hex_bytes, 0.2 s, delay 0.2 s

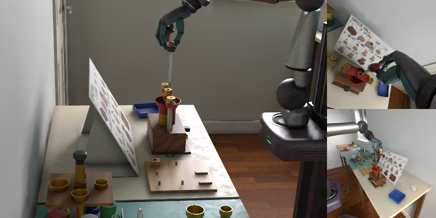R 40 452 1808, -3 100 -1, -99 -3 -13, 12, tips 15 33 124, 25 60 126, 6 61 125, -10 42 56, -22 42 51. Base. Camera 801, 1 35 94, 100 -4 0

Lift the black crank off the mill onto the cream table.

6A76AB94980782A595FEA800800800800800800800800800800800800800800800800800800
